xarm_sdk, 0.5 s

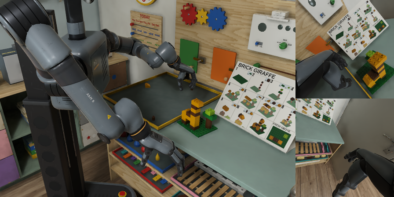R 394 -314 872, 0 0 -100, 100 0 0, 96, tips 17 -13 122, 29 106 123, 6 107 125, -18 107 121. L 477 242 888, 2 0 -100, -85 -53 -2, 39, tips 17 -19 123, 26 -75 124, 6 -74 124, -13 -40 67. Base. Camera 437 -987 1464, -11 88 -47, 99 12 -1
right.set_servo_cartesian([394.1, -314.0, 871.8, 180.0, 0.0, 90.0])
right.set_gripper_position(850)
right.move_thumb(16.8, -12.7, 121.9)
right.move_index(29.1, 106.0, 123.5)
right.move_middle(5.6, 107.0, 124.6)
right.move_ring(-18.0, 106.8, 121.1)
left.set_servo_cartesian([477.1, 241.6, 887.7, -178.9, -0.7, -58.0])
left.set_gripper_position(342)
left.move_thumb(17.2, -19.5, 123.3)
left.move_index(26.1, -74.7, 124.4)
left.move_middle(5.6, -74.4, 124.2)
left.move_ring(-13.1, -40.4, 66.8)
base.move(0.0, 0.0, 0.0)

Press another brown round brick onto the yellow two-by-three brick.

right.set_servo_cartesian([394.9, -315.2, 871.0, 180.0, 0.0, 90.0])
left.set_servo_cartesian([456.0, 355.1, 861.5, -179.2, -0.1, -55.7])
left.set_gripper_position(349)
left.move_thumb(17.2, -18.6, 123.4)
left.move_index(26.0, -74.5, 124.0)
left.move_middle(5.6, -74.7, 124.3)
left.move_ring(-13.1, -40.4, 67.0)
base.move(0.0, 0.0, -0.1)
